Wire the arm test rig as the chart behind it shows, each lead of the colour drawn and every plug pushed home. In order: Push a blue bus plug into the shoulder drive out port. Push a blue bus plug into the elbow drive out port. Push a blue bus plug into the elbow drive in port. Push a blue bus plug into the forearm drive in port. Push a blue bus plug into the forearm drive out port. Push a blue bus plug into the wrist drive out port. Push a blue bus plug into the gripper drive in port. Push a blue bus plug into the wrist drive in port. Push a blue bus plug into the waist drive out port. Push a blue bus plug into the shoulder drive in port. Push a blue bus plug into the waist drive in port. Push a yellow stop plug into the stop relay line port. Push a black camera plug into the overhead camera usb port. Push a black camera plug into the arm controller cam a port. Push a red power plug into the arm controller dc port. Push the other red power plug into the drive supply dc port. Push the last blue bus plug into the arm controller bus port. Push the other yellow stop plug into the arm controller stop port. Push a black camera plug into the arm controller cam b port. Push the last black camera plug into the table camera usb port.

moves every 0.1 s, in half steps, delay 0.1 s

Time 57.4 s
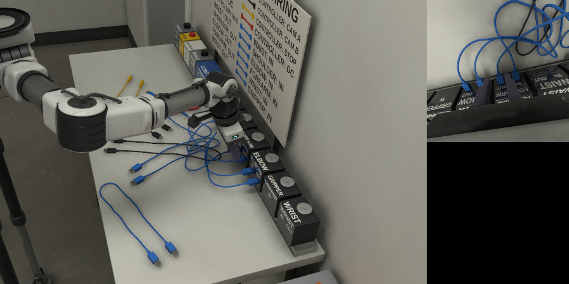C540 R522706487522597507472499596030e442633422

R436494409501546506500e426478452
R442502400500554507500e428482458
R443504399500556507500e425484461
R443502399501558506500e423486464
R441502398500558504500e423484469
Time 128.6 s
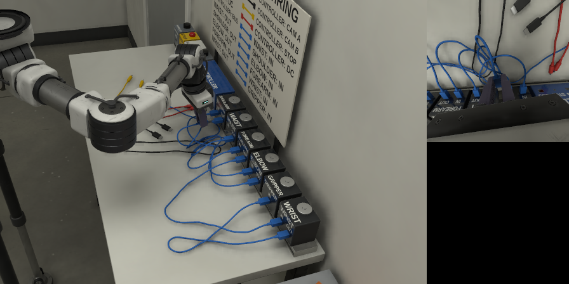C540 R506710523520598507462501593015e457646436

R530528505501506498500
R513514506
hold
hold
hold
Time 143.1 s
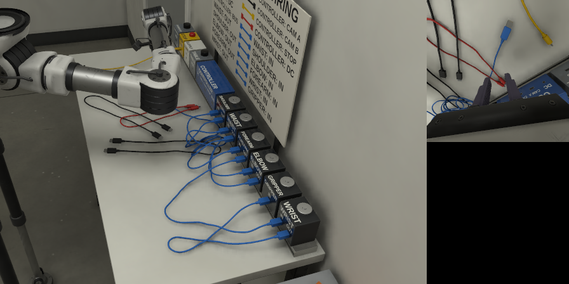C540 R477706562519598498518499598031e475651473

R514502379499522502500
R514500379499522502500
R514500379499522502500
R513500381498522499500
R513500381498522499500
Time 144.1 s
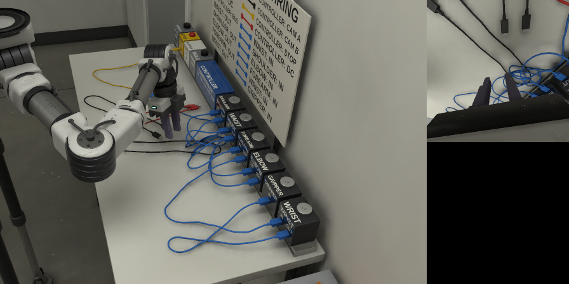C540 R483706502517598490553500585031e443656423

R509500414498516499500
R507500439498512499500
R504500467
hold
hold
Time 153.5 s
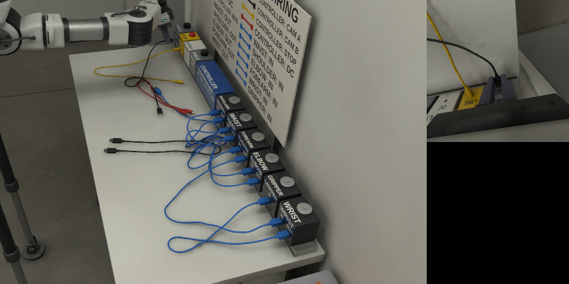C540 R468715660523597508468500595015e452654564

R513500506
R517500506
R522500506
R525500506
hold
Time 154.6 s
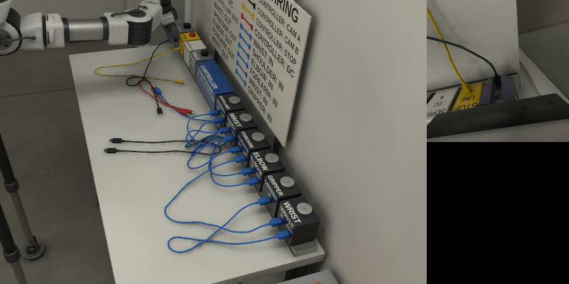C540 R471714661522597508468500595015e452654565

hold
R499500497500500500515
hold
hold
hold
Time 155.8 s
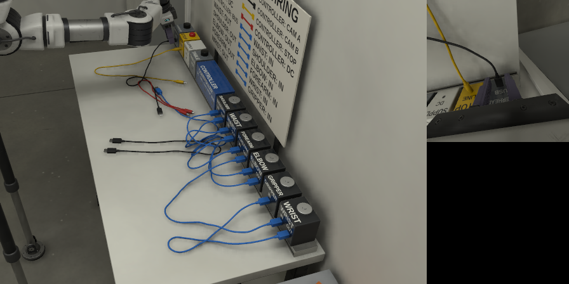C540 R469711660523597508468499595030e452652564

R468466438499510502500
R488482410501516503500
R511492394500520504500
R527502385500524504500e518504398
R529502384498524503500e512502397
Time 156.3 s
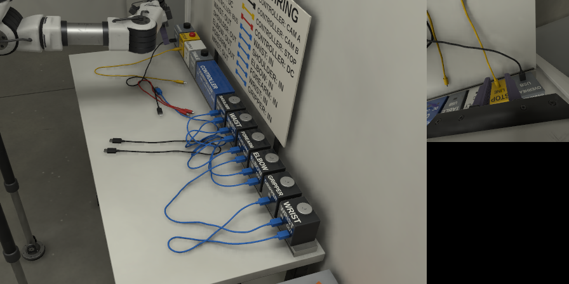C540 R468706639522597505481499598030e457651545

R532500383499526502500e507502398
R532500383499526502500e500504397
R532500383499526502500e495502398
R532500383498524503500e489504397
R529502384498524503500e483506402
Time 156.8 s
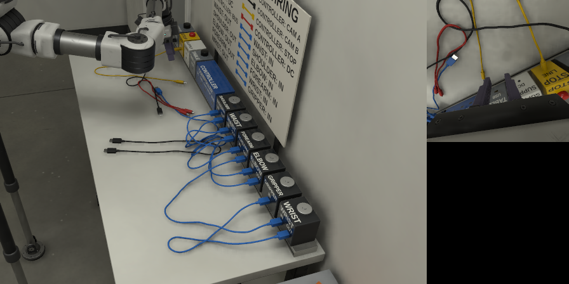C540 R476706610521598501503499600030e457652519

R529500384499524502500e477506404
R530500387499524502500e473500406
R531502385499524502500e468502407
R531500385499524502500e465500412
R530500387500526500500e462500420
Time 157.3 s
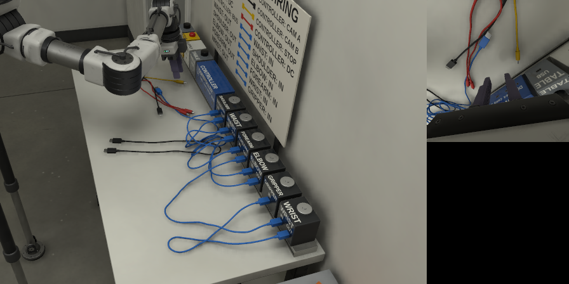C540 R483706581519598496524499597030e450653495

R528508390498524499500e461502426
R526514401498522499500e462506436
R518528429499514502500e471512456
R510534461499508502500
R504524486
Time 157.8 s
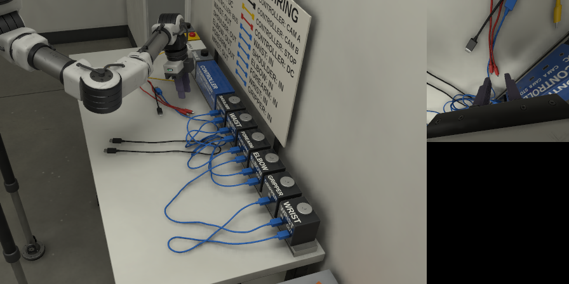C540 R489711561518598493538500592030e442655482

R502510497
hold
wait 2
R496482502
R492466502500504500500
R478460501502520501500
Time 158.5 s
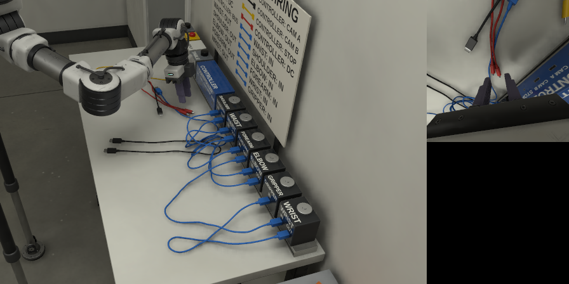C540 R489710560518598492539500592030e442654482

R467468501502538501500
R454484502502554501500e504492505
R450496502502566501500e505474503
R445504501501570503500e507468507
R445506501499572502500e507460504
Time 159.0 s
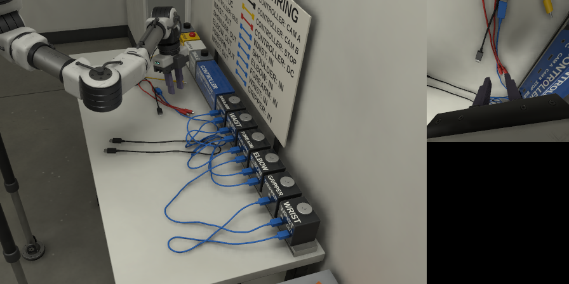C540 R479705561513598487572499569030e443650482

R446514500498568499500e506474509
R453520499498562499500e505490508
R465532500498544499500e502516504
R483534501498524499500
R493526500500510500500
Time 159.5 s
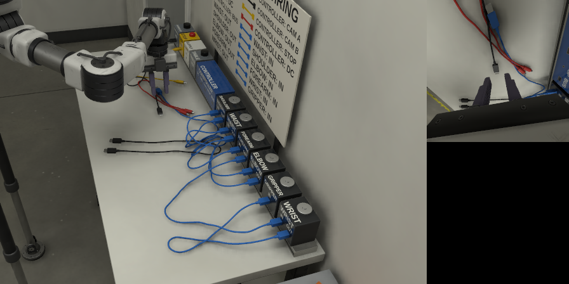C540 R468710561506598481596499527030e444649484

hold
hold
hold
hold
R503514499
R502528497
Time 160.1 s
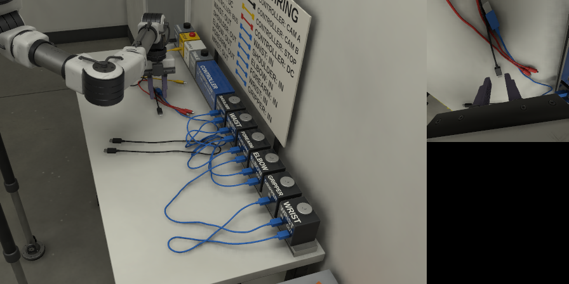C540 R467713561505598481597500524030e443650484

R503546495
R501552494
R501546494e497516498
R501534494
R502516497
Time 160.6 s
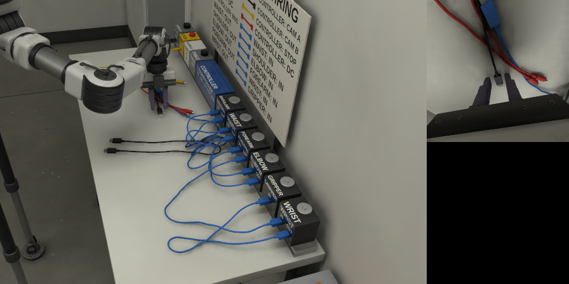C540 R468723559505598481597500525030e443655483

hold
R500502500
hold
hold
R500502500500500500470
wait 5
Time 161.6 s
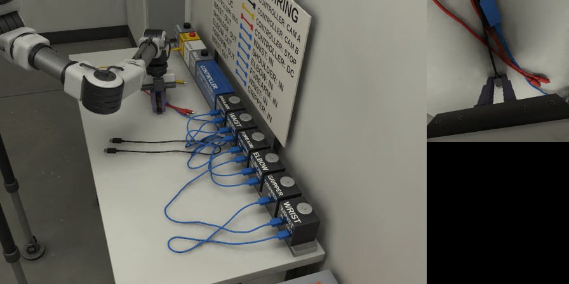C540 R468724559505598481597500525015e442656483

hold
hold
R501492503
R501474506
R505450515
R513428525
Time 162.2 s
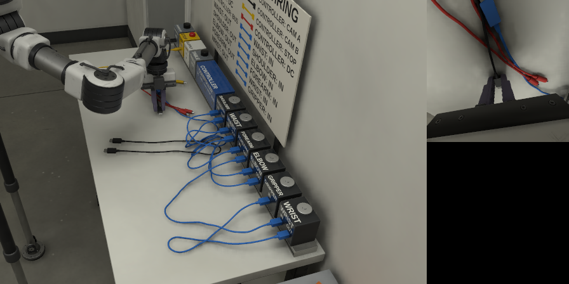C540 R468721560505598481597500525015e443654484

R522426533501486503500e522458530
R528440538502462504500
R529466537504442505500
R527486533505432503500
R524498529505428503500e502496501
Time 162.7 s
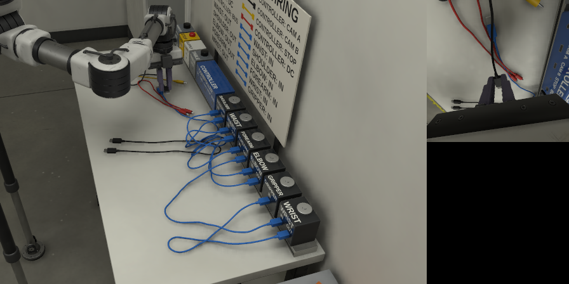C540 R474707568507599484586501550015e447647489

R523502528504428500500e503496507
R521502527504428500500e503496507
R521504527504428498500
R521500527502428497500
R521500527500428496500e503494507
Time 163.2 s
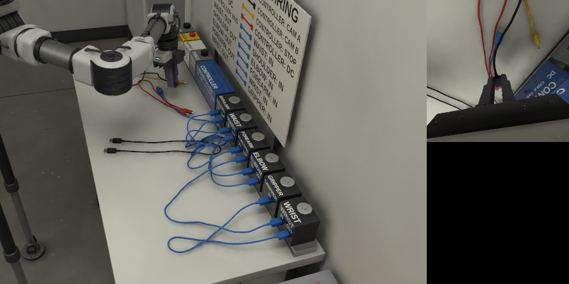C540 R479707575514599495541499591015e448647490

R521502527500428493500e505492503
R521502527498428492500e502490504
R525510527498432492500e502502504
R534518528498440492500e505506510
R537528523499458494500
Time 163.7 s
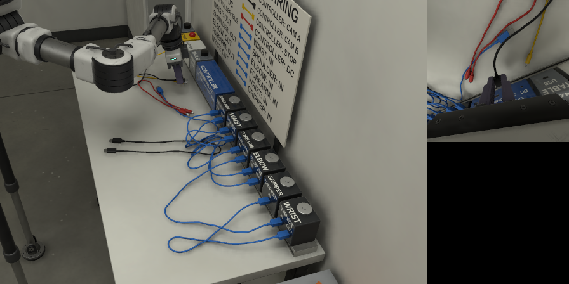C540 R485708582520598505481499598015e449646492

R534532517499478497500
R524524510
R511512505
R503502502
hold
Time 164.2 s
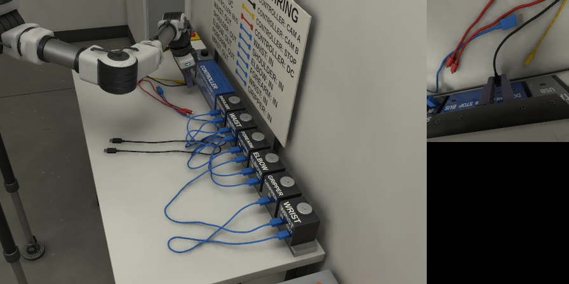C540 R491714585521598507467500595015e450649495

hold
hold
R510498495500500496500
R520498491501500494500
R522500495
R516500501
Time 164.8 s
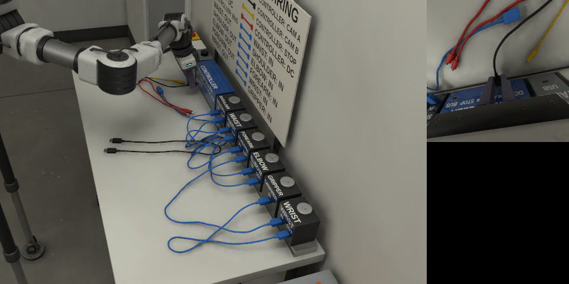C540 R494714584523597508468500595015e450649494

R516500505
R516500505
R520500505
R522500506
R520500505
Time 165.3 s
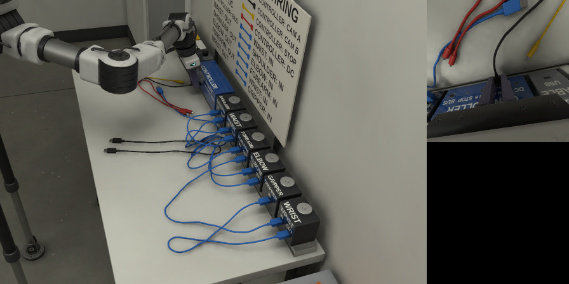C540 R497714585522597507467500595015e451650497

hold
hold
R506500499
R499500497e496492491
hold
hold
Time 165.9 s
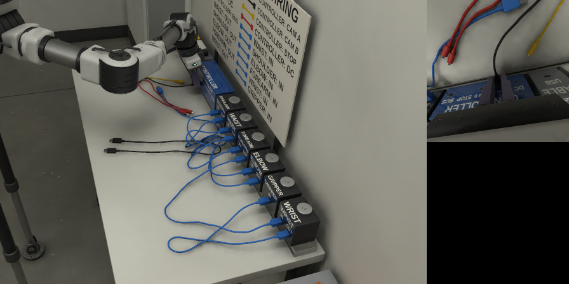C540 R497714585523597508467500594015e450649496

R499498497
hold
hold
R499498497500502500515
hold
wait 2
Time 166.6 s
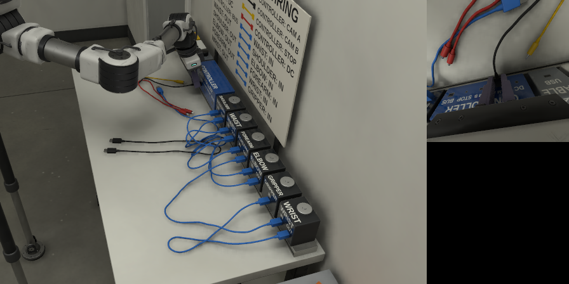C540 R497714585523597508468500595022e450649496

hold
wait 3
R496486500
R486470496
R468460483500504500500
R452466468499514502500
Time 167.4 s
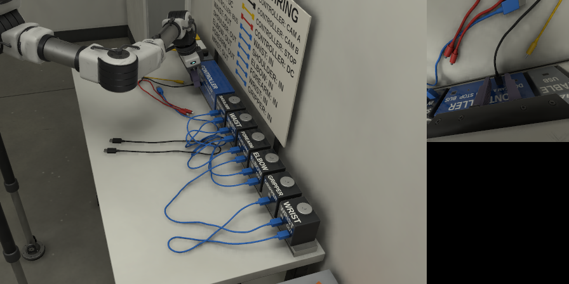C540 R495710584523597508468500595030e449647494

R461478450500534504500e482482461
R480490438501552506500e480488464
R495498429500564507500e482494465
R498502431500566504500e482500468
R501510434498562503500e484502473
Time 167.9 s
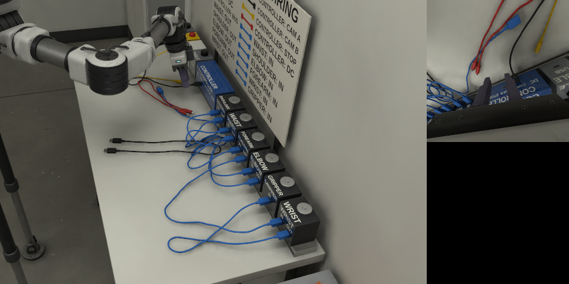C540 R489706572522598501500499600030e445644486

R500518443499554502500
R501528461499536502500
R500530481499518502500
R500522493500506500500
hold
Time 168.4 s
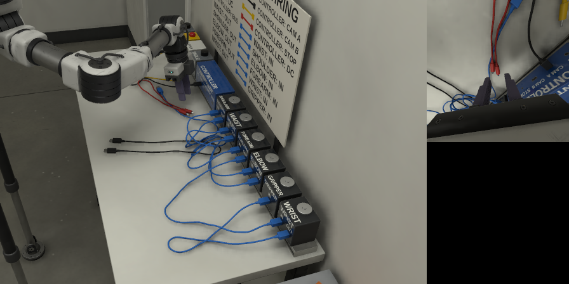C540 R489711560518598492538500593030e442648481

hold
hold
hold
R507504497500502496489
R513508494503506492500
R521516489506510487500
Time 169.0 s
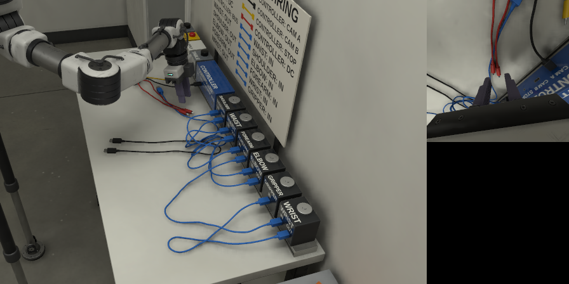C540 R489712560521598492539499592030e442648481

R527522486508512484500
R529536487507510485500e488520485
R525546490504506490500e495522497
R519544495e499522502
R511534497e501516503
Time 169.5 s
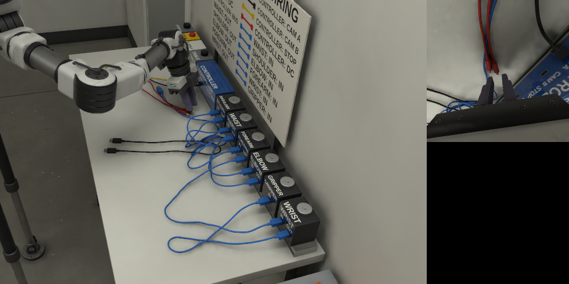C540 R496720557530595495545491589019e440654479

R506518499
hold
hold
R493500503
R486500508501500498500
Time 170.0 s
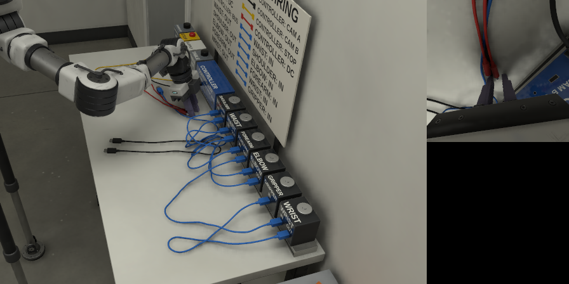C540 R497723557530595495545491589019e440654479

R479500511
R477500511
R477500511
R479500511
R489500507
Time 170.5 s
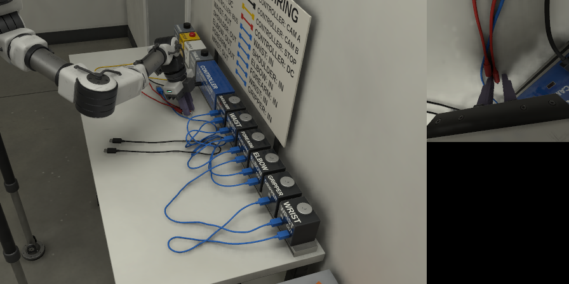C540 R492723559531595495545490589019e439655479

hold
hold
hold
R491500504500500500504
R483500508
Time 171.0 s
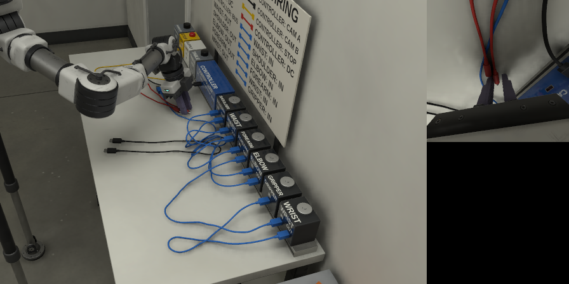C540 R490723560531595495545490589019e440655479

R486500508
hold
hold
hold
hold
R491500504
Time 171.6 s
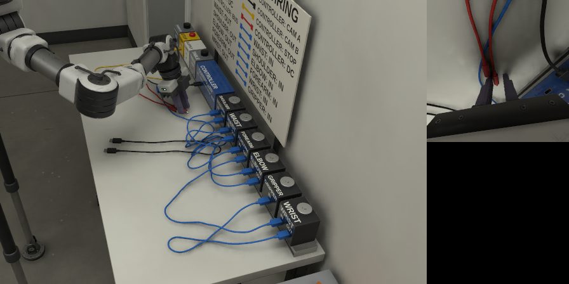C540 R488723561531595495545490589023e440656479

R484500507
R487500506
hold
hold
hold
R500500500500500500477
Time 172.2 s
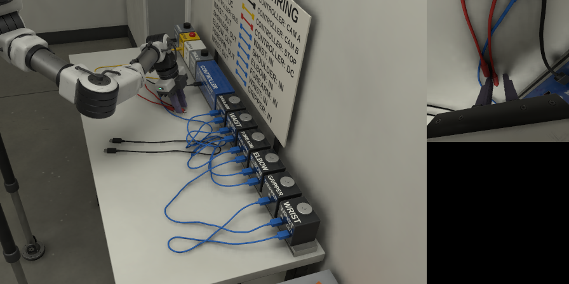C540 R486723562531595495545490589023e440656479

hold
hold
hold
hold
hold
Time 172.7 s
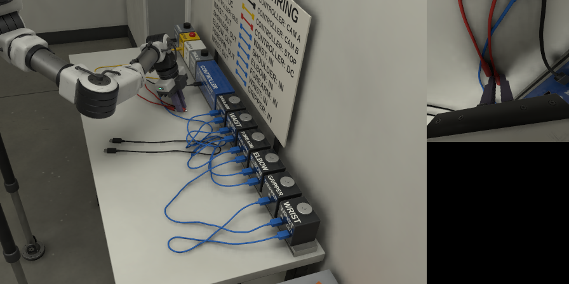C540 R486723562531595495545490589011e440656479

hold
hold
R494484501
R490466505e503476499
R488442516e512464512
R490430531499496502500
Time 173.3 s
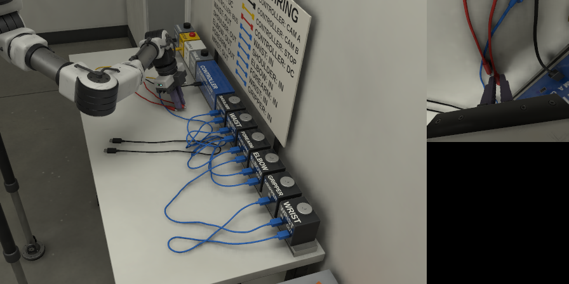C540 R485717563531595495545490589010e440652479

R495434553496478502500
R496450571494460501500
R500474575493444500500e530474547
R500494573493436500500e525480544
R499502570491432499500
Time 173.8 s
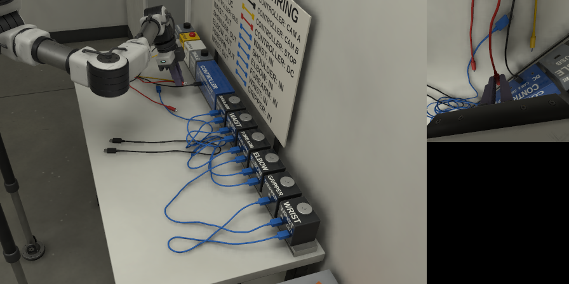C540 R484707579530595501512495599010e447645490

R499506570492434497500
R509516565495444497500
R523528554495456497500
R529532537497474498500
R525528520e508510521
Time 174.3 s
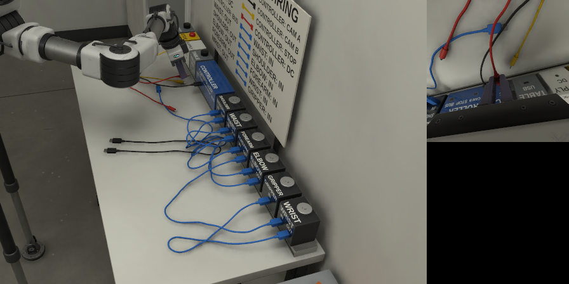C540 R487712594530595509469501595010e452647499

R515516507501498498500e501506506
R506506501
hold
hold
hold
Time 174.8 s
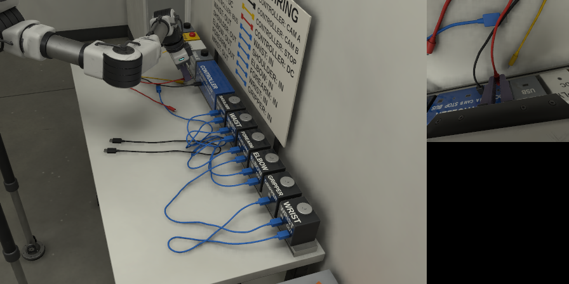C540 R489714594530595510468500595010e452648500

hold
hold
hold
R512500496501500498500
R521500492
R525500494503500499500
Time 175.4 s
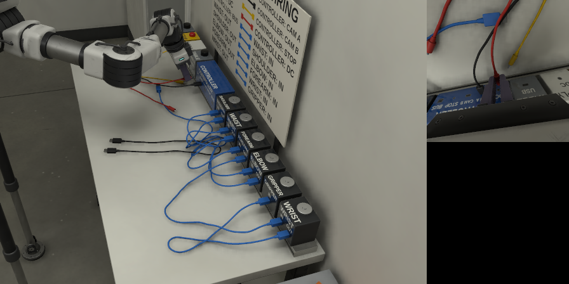C540 R490714594531595510468500595010e452648500

R518498502
R516498505501500498500
R515500507
R515500502
hold
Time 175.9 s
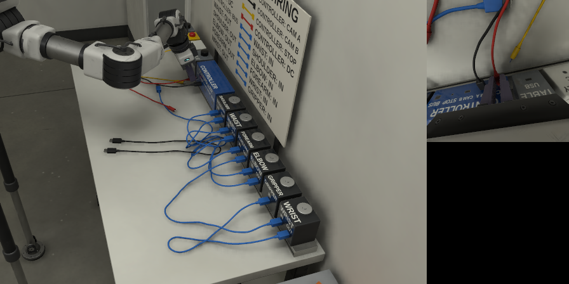C540 R494714594531595511468500595010e452649501

hold
hold
R517500503
R522500506
hold
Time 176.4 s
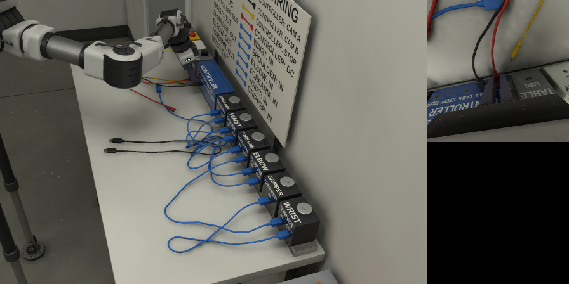C540 R495714595530595511467500595010e452649501

hold
hold
R507500500
R501500498
R499500497
hold
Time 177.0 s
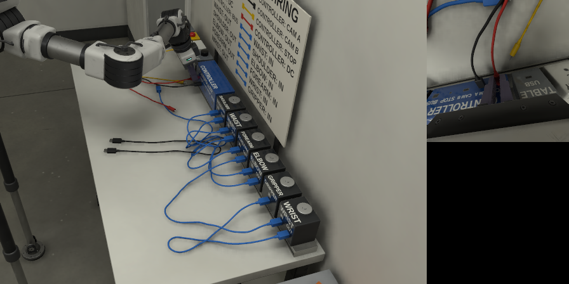C540 R495714595531594511468500595010e452649501

hold
R498500499500500500520
hold
hold
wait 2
R500500500
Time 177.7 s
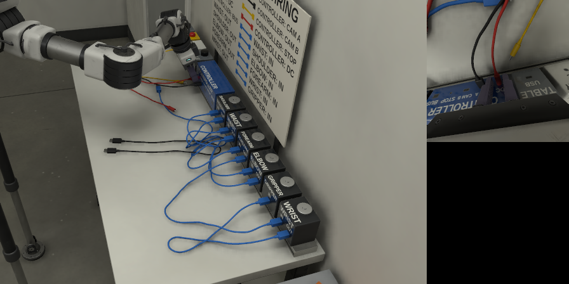C540 R495714594531594511468499595030e452649500

hold
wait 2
R490482496e499484494
R479464492500502500500e498474492
R457458474501514503500e491472473
R439468455502528508500
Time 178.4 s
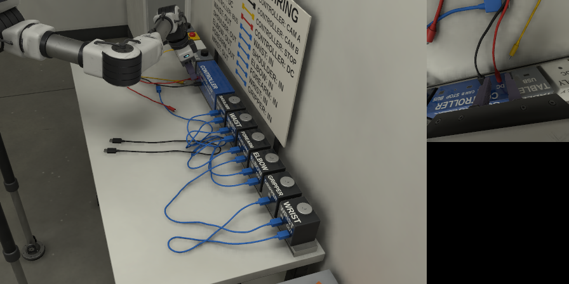C540 R491708592531594510471499596030e451646498

R442480438502548513500
R453494431502564515500
R465502427502574515500e482506465
R468502426500576514500e482504468
R469506429498574511500e483502471
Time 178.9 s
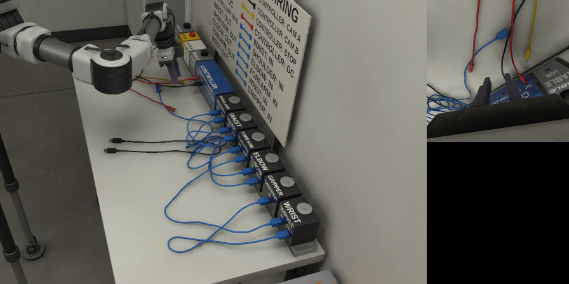C540 R479706576523597498523497597030e447646488

R470516434497568508500e484510473
R479526454497550505500
R488536474498528503500
R496524491499512502500
hold
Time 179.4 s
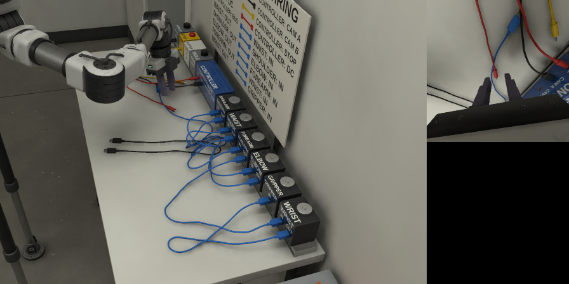C540 R475712566516598489557500582030e444649484

R500502500500500500500
R500500500
hold
hold
R503506495504502505500
R507514488508506510500
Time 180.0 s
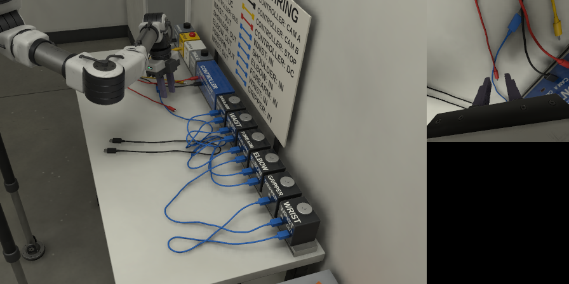C540 R475712566516598489557500582030e443650484

R511530483510508514500
R509544485509508512500
R507550488505506508500
R503544495502502504500
R501526498
